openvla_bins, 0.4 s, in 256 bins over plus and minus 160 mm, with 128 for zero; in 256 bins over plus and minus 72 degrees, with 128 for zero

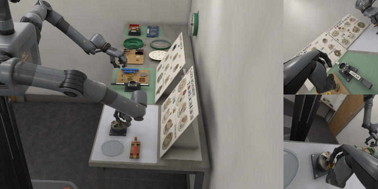R -92 145 1685, 0 83 55, -65 -42 63, 8, tips 17 29 107, 25 63 109, 6 43 75, -13 40 66. L -120 -162 2031, 34 86 39, -86 11 50, 9, tips 17 -28 107, 26 -64 109, 6 -43 74, -13 -40 66. Base. Camera 1092, 1 -84 -55

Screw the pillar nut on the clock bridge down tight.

127 128 128 128 93 106 21 128 128 128 128 128 128 128 128 128 128 128 128 128 128 128 128 128 128 25 128 128 128 128 128 128 128 128 128 128 128 128 128 128 128
